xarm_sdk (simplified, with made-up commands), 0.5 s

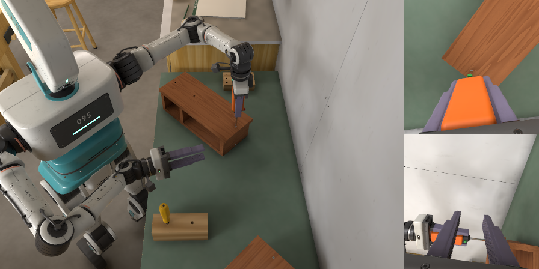R 398 239 219, 48 88 1, 1 0 -100, 40. L 363 477 224, 1 1 -100, -71 71 0, 42. Base. Camera 877 -251 1180, -43 45 -78, 73 68 -1
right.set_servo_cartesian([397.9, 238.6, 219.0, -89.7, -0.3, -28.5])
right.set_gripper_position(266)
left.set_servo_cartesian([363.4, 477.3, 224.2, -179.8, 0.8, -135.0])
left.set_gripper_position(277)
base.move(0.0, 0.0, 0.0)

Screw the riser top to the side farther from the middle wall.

right.set_servo_cartesian([399.8, 240.5, 217.3, -89.9, -0.2, -28.5])
left.set_servo_cartesian([362.7, 477.5, 212.2, -180.0, -0.3, -135.9])
left.set_gripper_position(211)
base.move(-0.2, 0.0, 0.0)
